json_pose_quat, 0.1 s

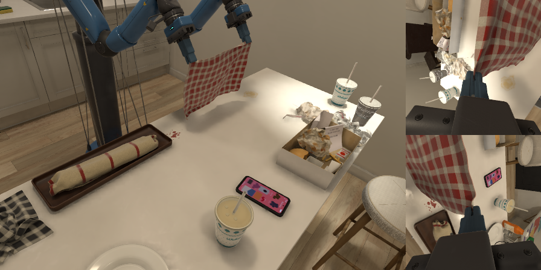R 626 -41 1213, 63 -1 -78, 78 -1 63, 2. L 627 271 1214, 63 -1 -77, -77 0 -63, 3. Base. Camera 1194 -635 1560, -49 61 -63, 73 68 9
{"right": {"position": [0.626, -0.041, 1.213], "rotation": [0.236, 0.671, 0.663, 0.234], "gripper": 0.002}, "left": {"position": [0.627, 0.271, 1.214], "rotation": [0.236, -0.665, 0.667, -0.241], "gripper": 0.003}, "base": [0.000, 0.000, 0.000]}

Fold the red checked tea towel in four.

{"right": {"position": [0.623, -0.041, 1.215], "rotation": [0.237, 0.670, 0.663, 0.235], "gripper": 0.004}, "left": {"position": [0.623, 0.271, 1.216], "rotation": [0.237, -0.664, 0.666, -0.242], "gripper": 0.004}}
